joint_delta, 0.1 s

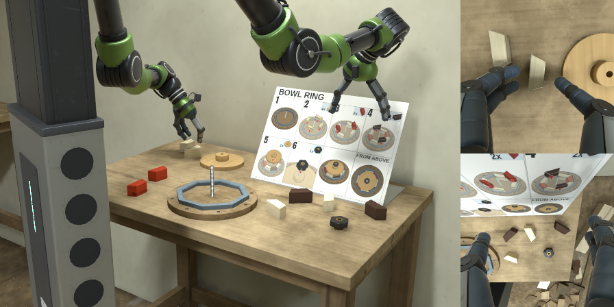R joints -6 36 65 41 -106 79, 667 -92 253, 9 3 -100, 42 -91 1, 126, tips 0 -75 146, 12 74 147, -12 74 147. L joints 44 9 74 41 -89 48, 487 485 75, 34 13 -93, 23 -97 -6, 46, tips 0 32 145, 12 -31 146, -12 -31 146. Torso joints 807. Base. Camera -431 -1092 600, 54 79 -31, 83 -56 0

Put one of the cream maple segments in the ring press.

R500500501500500500500 L498520429502542472501t500500500i500500500m500500500 B500500500
